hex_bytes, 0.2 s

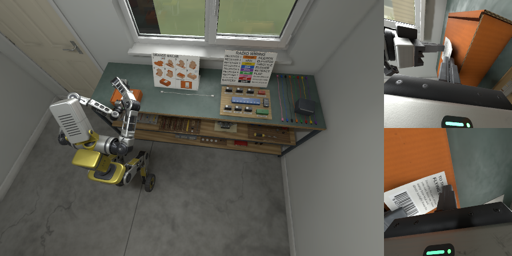R -625 1146 950, 0 93 37, 13 -37 92, 0. L -635 1145 850, 14 27 95, -4 96 -26, 0. Base. Camera 1233, -4 90 44, 100 5 0

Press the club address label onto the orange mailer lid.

8008008007F87FC803FFC7FE80077B800800800EA8800800800
